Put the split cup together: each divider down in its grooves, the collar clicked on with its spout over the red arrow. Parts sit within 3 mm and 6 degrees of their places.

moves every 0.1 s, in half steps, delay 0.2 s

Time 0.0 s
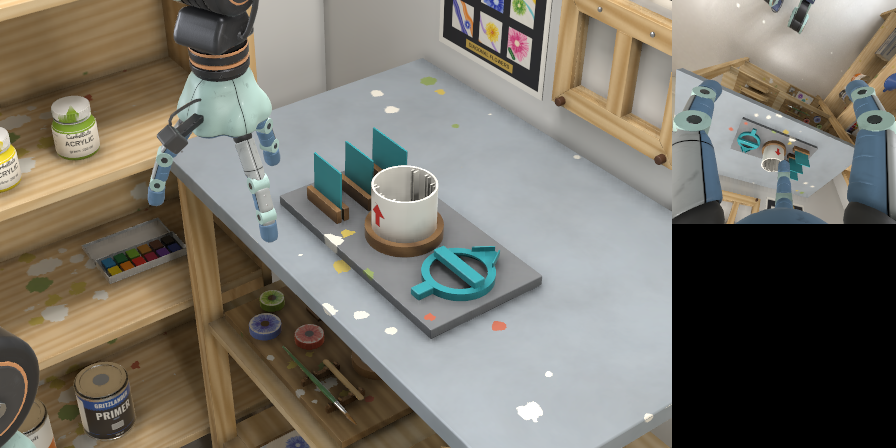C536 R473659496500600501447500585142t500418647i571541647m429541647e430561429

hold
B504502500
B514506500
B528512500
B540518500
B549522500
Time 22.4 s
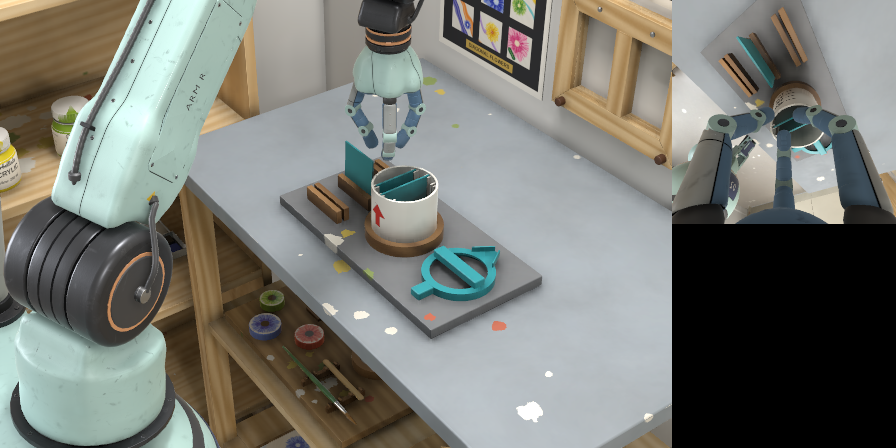C536 R516693577499600500594501466026t500479647i518510646m482510646e480587511

R483500526500432500500
R483500526502432500500
R483502528502432500500
R481506528500436500500
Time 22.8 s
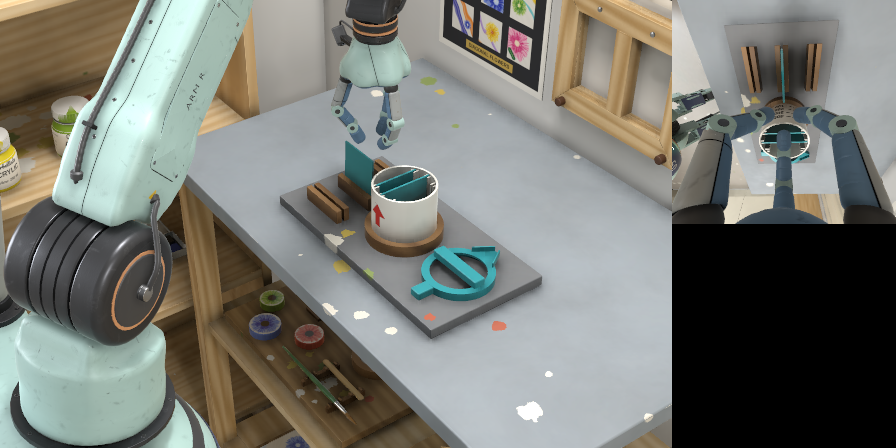C536 R512693582500600499599500511026t500479647i518511646m482510646e479589513

R483514526500454500500
R485518523502474500500
R492512513502490500500
R498504504
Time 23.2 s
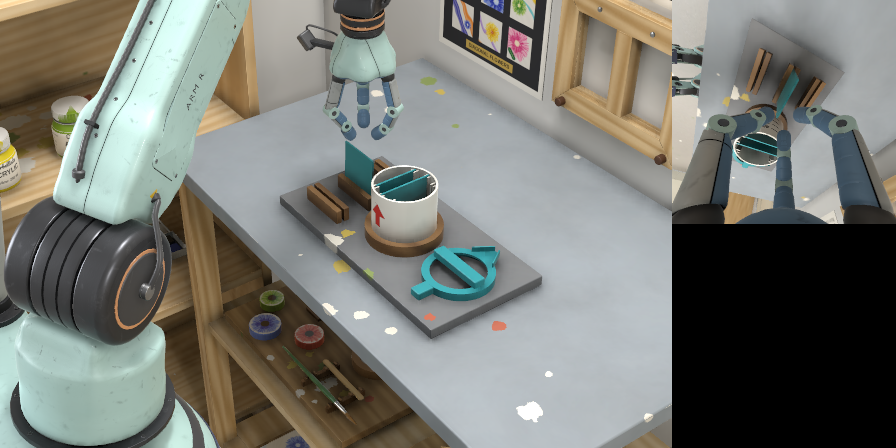C536 R508694588500600500585500553026t500479647i518511646m482510646e478591517

R500500498500500500500
hold
hold
hold
hold
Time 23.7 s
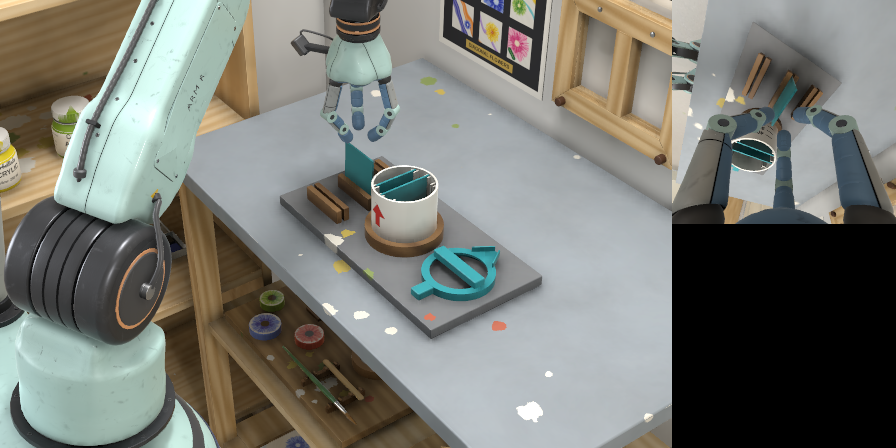C536 R507696589500600500582499557026t500479647i518511646m482510646e478592518

R500510500
R500520500
R500530500
R500536500t500505500i496498500m504498500
R500530500
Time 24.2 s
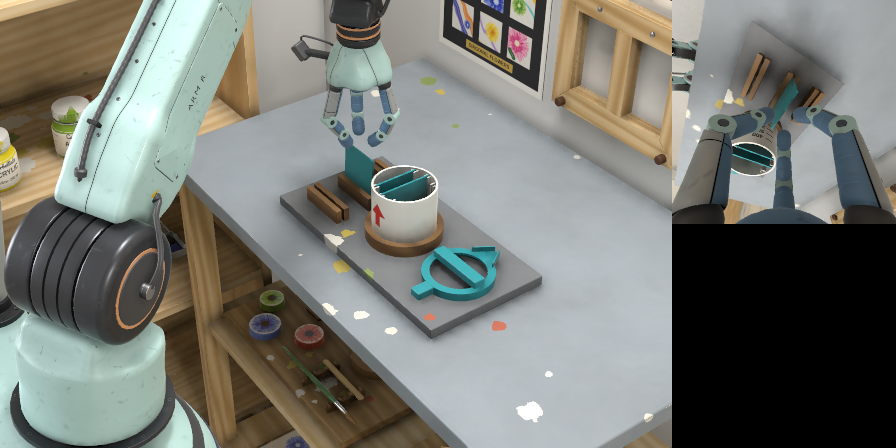C536 R507699589500600500582500557026t500479647i518511646m482510646e478593519

R500518500t500505500i496498500m504498500
R500510500t500505500i496497500m504497500
Rt500505500i496497500m504498500
Rt500505500i496497500m504497500
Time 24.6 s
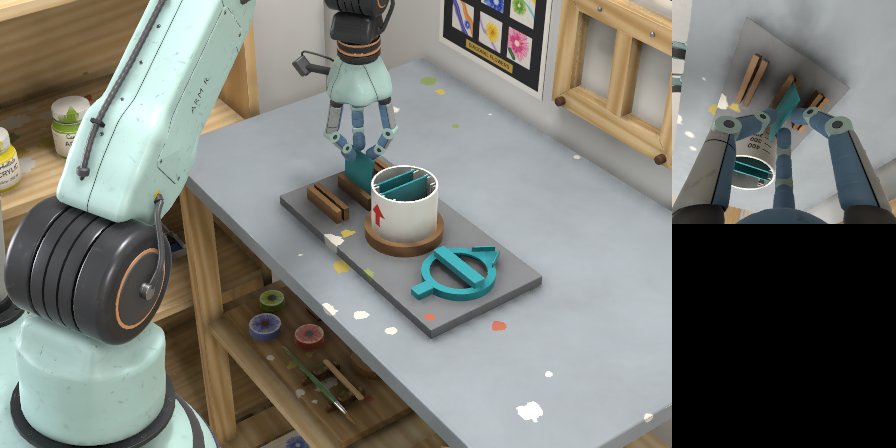C536 R507704589500600500582500557017t500484647i514509646m486508647e479596521

Rt500505500i496497500m505498500
Rt500505500i496498500m505497500
Rt500500499i495497500m503498500
Rt500499499i495497499m500500499
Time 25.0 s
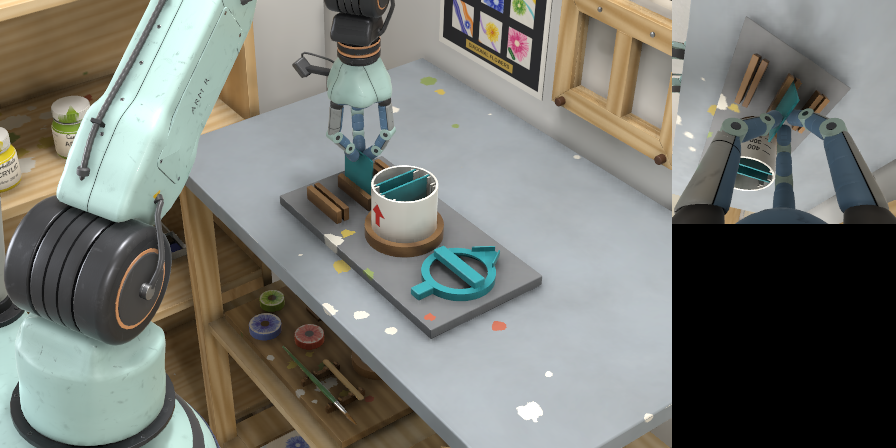C536 R507704589500600500582499557007t500489647i510506647m490506647e479596521

Ri494496499
Rt500512495i490493493m512492493
Rt500522489i480488484m523486484
Rt500528483i473483475m531482475
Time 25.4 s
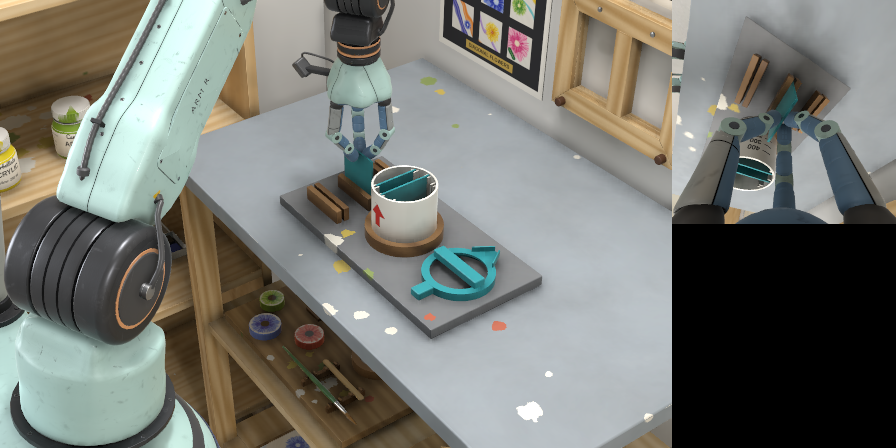C536 R507704589500600500582499557005t500488647i506504647m491506646e479596521

Rm528483475
R500498500t500524484
R500486500
R500468500
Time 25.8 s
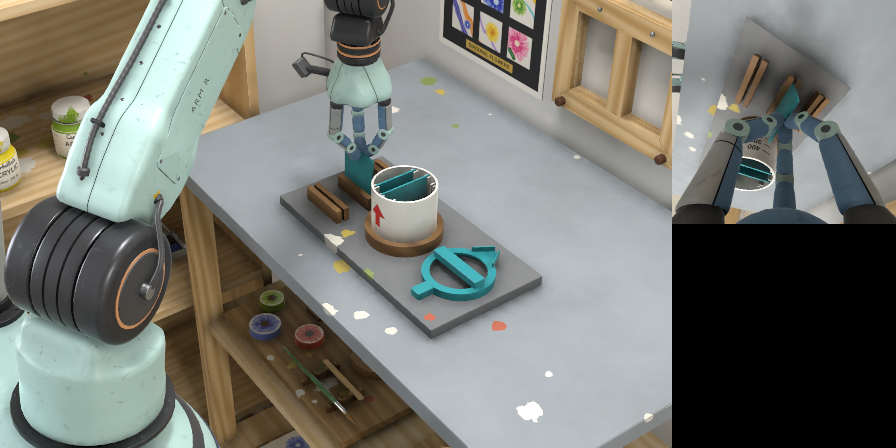C536 R507704589500600500582500557000t500492646i505504646m495504645e479596521

R500444500500494500500
R500426500500484500500
R500424500500464500500
R500430500500444500500
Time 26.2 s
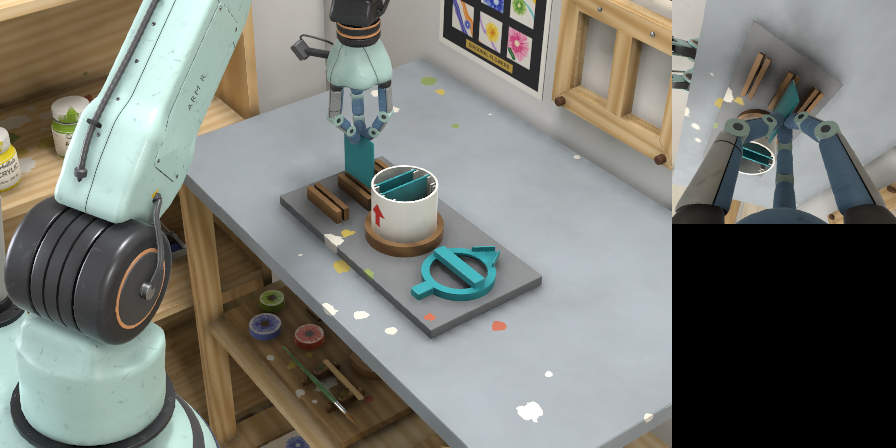C536 R507695589500600501580499560000t500492646i505504646m495504645e478593519

R507438493500434500500
R514448481498432500500
R522466466498432500500i474482476
R527484455498432500500
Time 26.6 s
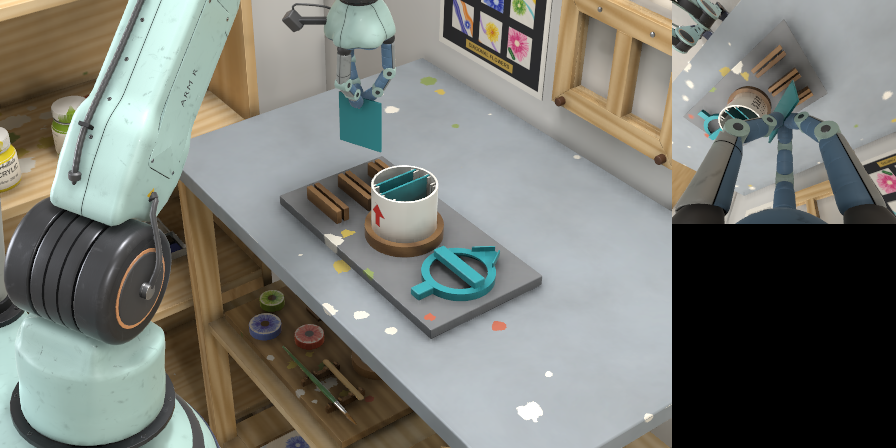C536 R508680588501600501548499588000t500492646i505504646m495504645e476587514

R532494451500432502500
R534498451500432502500
R534500449498432500500
R534500447498432498500
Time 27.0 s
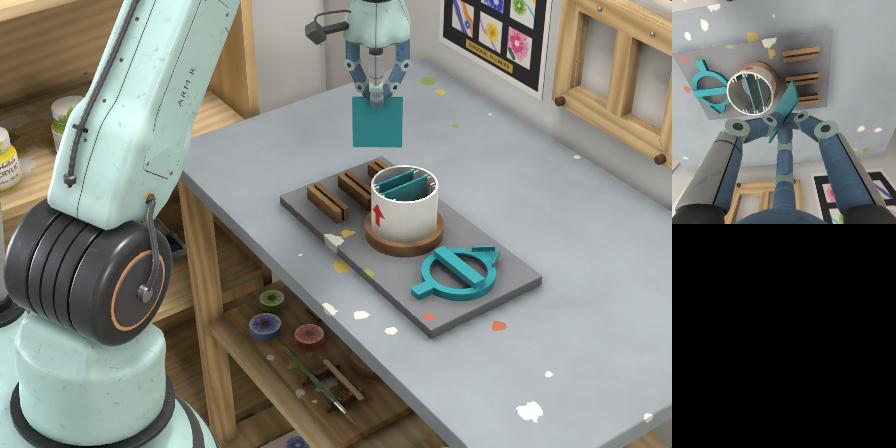C536 R515677577500600501492499600000t500491646i505504646m495504645e477582506

R536506444500436500500
R536512444500446500500
R527522457500466500500t499524484i475481476
R515526475498486500500
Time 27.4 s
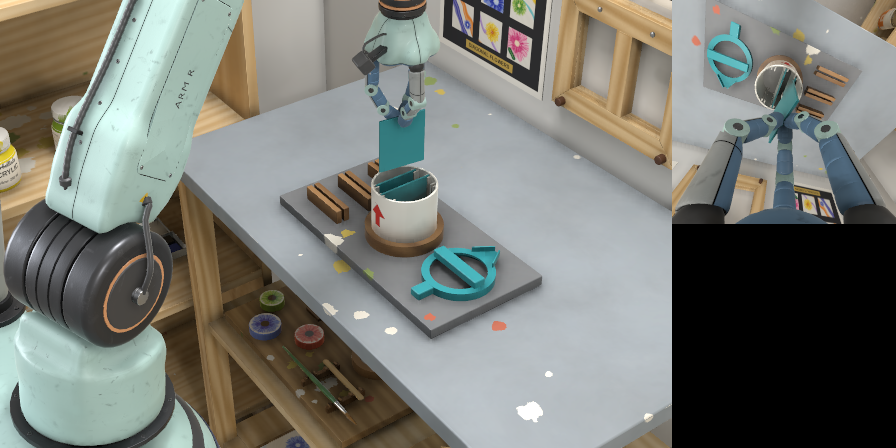C536 R522678566500600501451500587000t500491646i505504646m495504645e478579501

R507518491
R502506498
hold
hold
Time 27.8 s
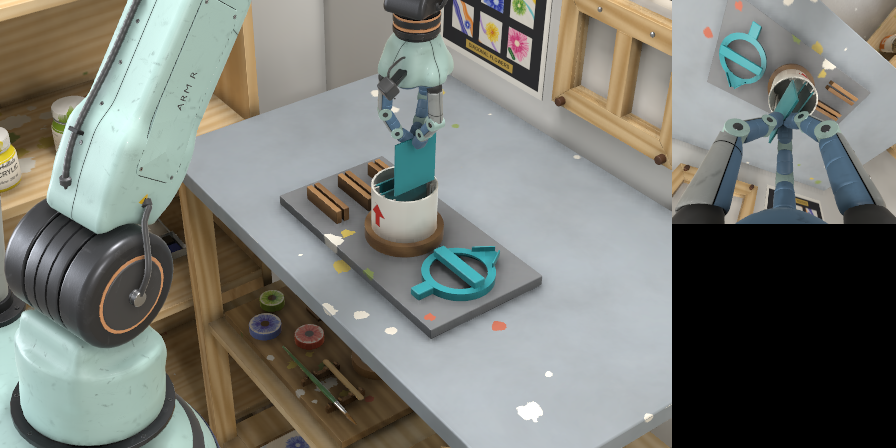C536 R526682562500600500442500582000t500491646i505504646m495504645e480579499

hold
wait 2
R500500500502502500500
R500504500502504500500
R500508500500506500500
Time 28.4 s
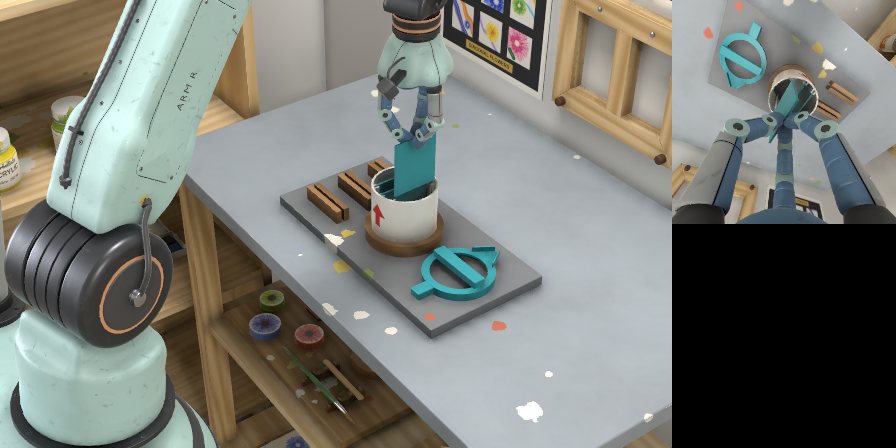C536 R525682562501600500443500582000t500491646i505504646m495504645e480579499

R500510500
R500512500
R500512500
R500512500
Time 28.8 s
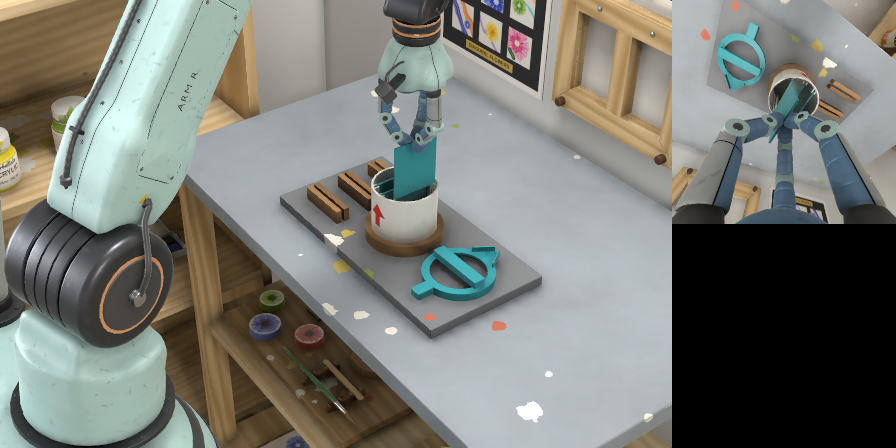C536 R525684562500600500445500583000t500491646i505504646m495504645e481580500

Rt499524484i476480476m527483476
hold
hold
R500520500
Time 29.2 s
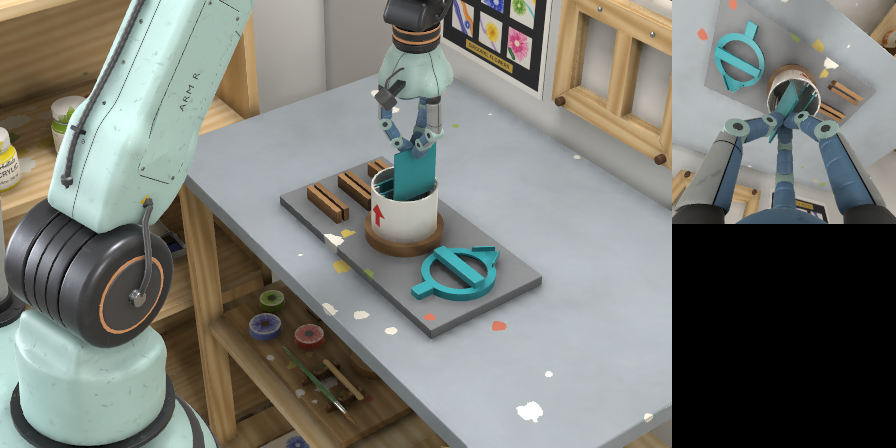C536 R525686562500600500445500583000t500491646i506504646m495504645e481580500

R500540500
R500558500
R500568500t499519488i480485483m521487483
R500560500t500507496i493494495m508495495
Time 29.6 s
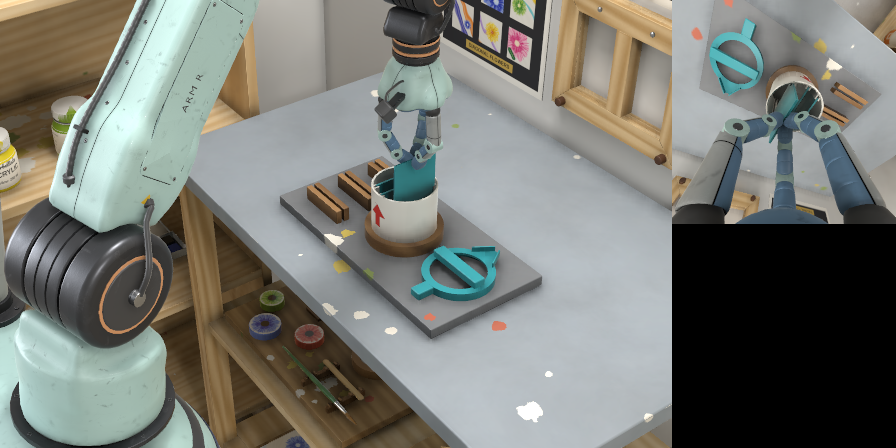C536 R526692562500600500445500583000t500491646i506504646m495504645e482582501

R500540500t500499500i501500500m499500500
R500520500t500497500i503501500m497501500
Rt500496500i504502500m496502500
hold
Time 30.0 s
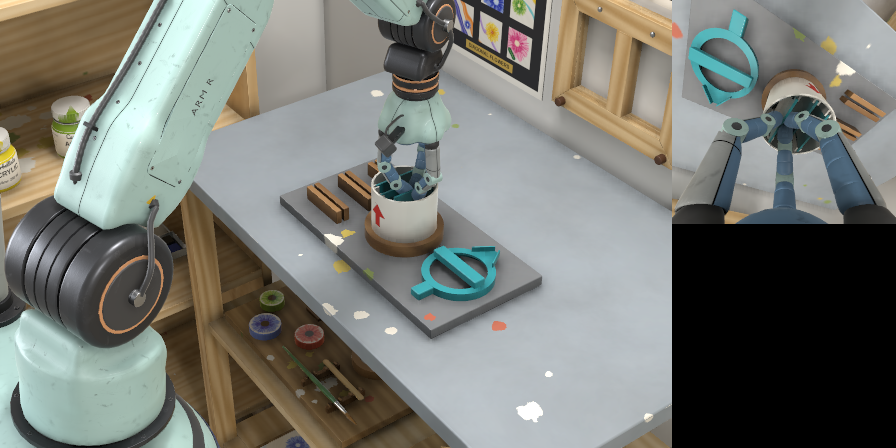C536 R525703562500600500445500583002t500489647i507505647m494505646e486586506

R498498502
hold
Ri502501500
Rm498500501
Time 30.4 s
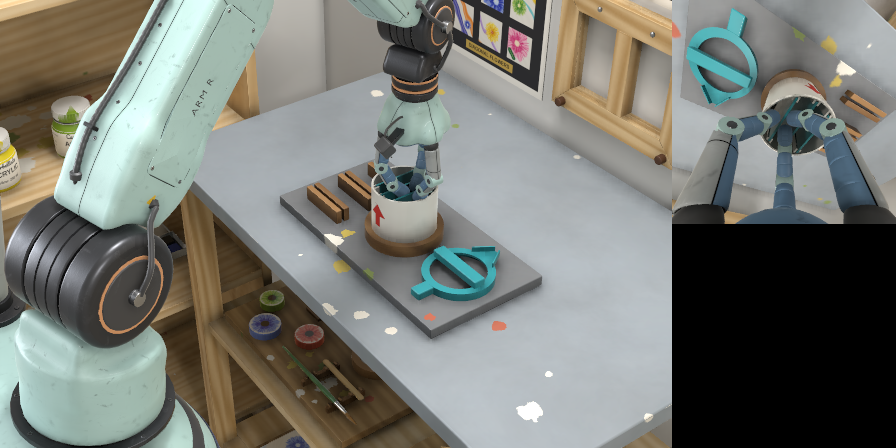C536 R525703562500600500445500583009t500486647i510506646m491507646e486587506

hold
Rm498500501
hold
R500498500
R500482500
R502466496500504500500t500494500i505503500m494503500
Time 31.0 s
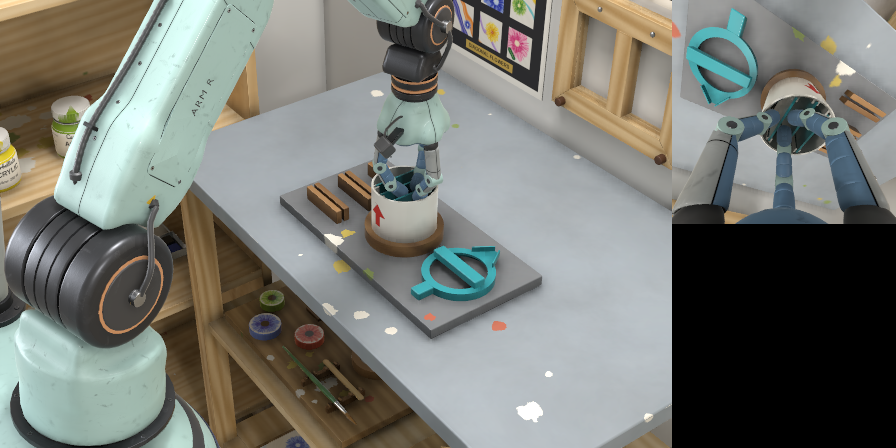C536 R525703562500600500445500583011t500486647i512507646m489507646e486587506

R514456483500520498500t500486500i512507500m487507500
R526454469498540498500
R530470461494556499500i509505500
R530490461494566499500
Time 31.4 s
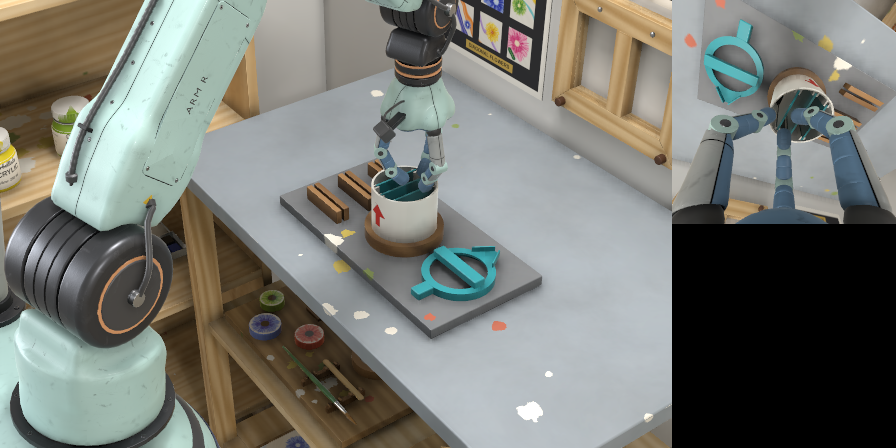C536 R527695560501600500454500589027t500477647i518511646m482510646e484584503

R530500461494570499500
R533500459494570501500
R532502461494570501500
R530508463496570502500
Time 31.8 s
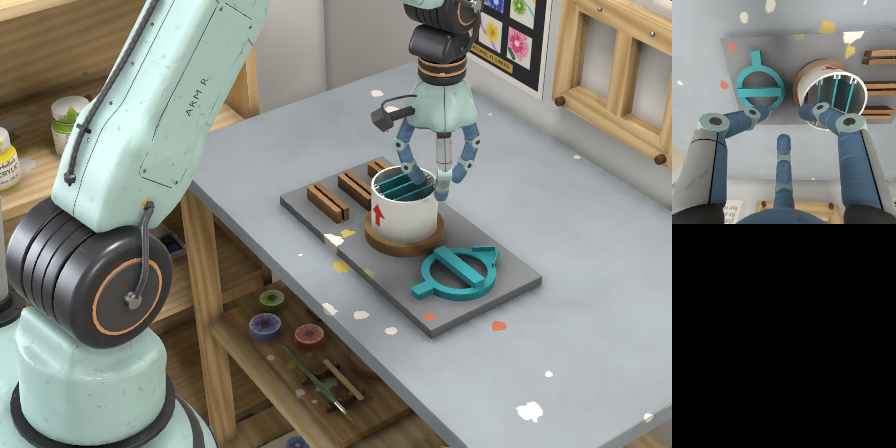C536 R534693551500600496502504600040t500472647i524514646m476514647e486582499

R526522469496570502500
R521534474496568504500
R512548485496566504500
R507556493496564502500
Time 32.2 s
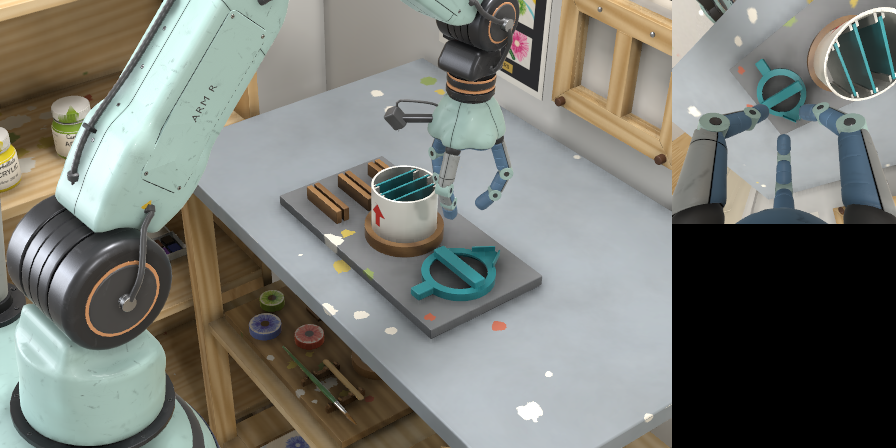C536 R540696543495600494553508585040t500472647i524514646m476514647e490584497

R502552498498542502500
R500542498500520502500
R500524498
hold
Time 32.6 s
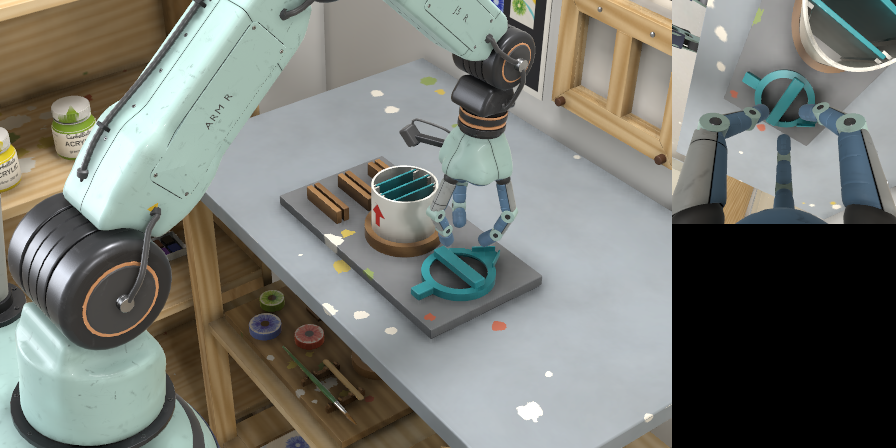C536 R542707542490599494580511558040t500472647i524514646m476514647e496590500

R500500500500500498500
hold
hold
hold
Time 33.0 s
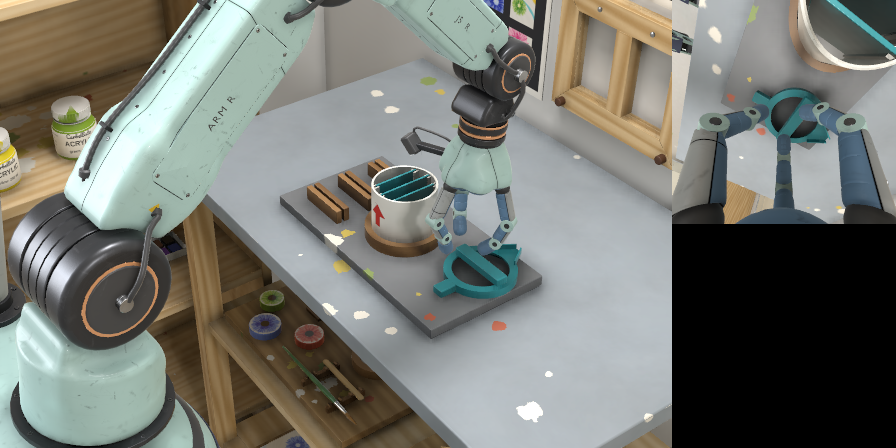C536 R542709541491599494582511557040t500472647i524514646m476514647e497592500

hold
R514498504
R528498505
R536500506
R532500506
R518500504500502500500
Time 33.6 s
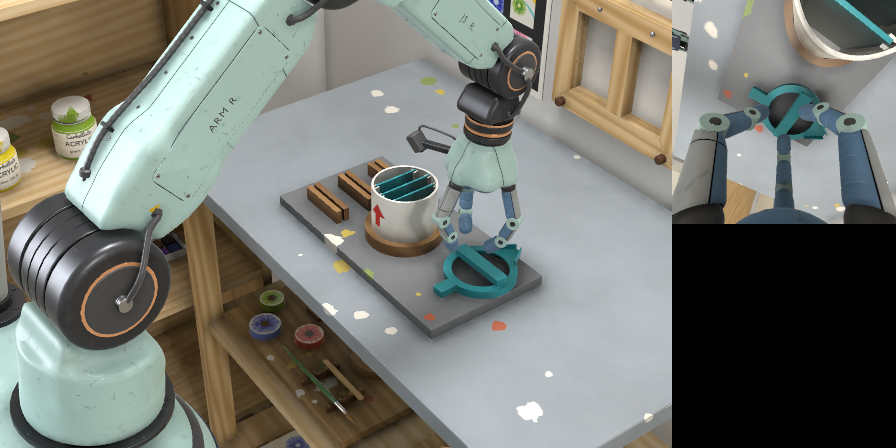C536 R544709542491599494581511557040t500472647i524514646m476514647e499593501

hold
R502500500500500500500
hold
hold
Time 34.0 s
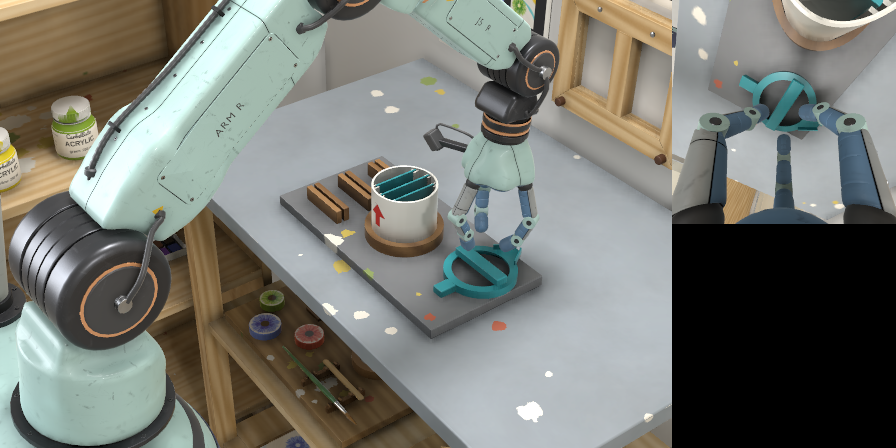C536 R549709543490599494582511556040t500472647i524514646m476514647e501595501

hold
hold
R500512500
R502524500
R502536500
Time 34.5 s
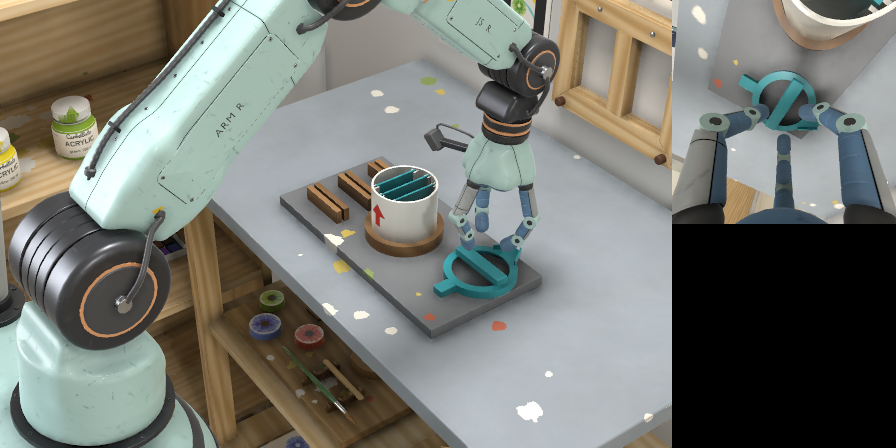C536 R549709543490599494582511556040t500472647i524514646m476514647e501596501

R502542500t500505500i496498500m504498500
R502534500
R500524500t500505500i496498500m504498500
Rt500505500i496498500m504498500
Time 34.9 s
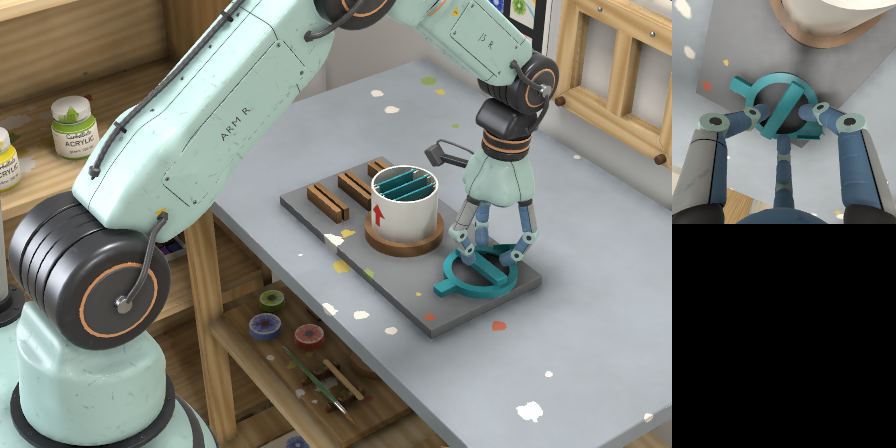C536 R549716543490599494582511556039t500473647i524514646m476514647e503599503

Rt500505500i496498500m504498500
R500500500t500505500i496498500m504498500
Rt500500499i496497500m505497500
Rt500499500i496497500
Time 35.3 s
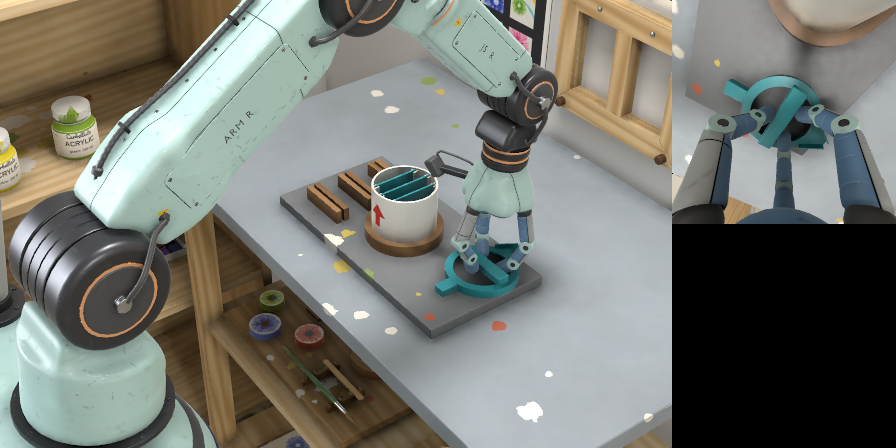C536 R549719543490599494582511556028t500479647i519512646m481511647e504601504

Ri496497500m505496500
Rt500501500i495497500m506496500
Ri495496499m506496499
Ri495496499m504497499
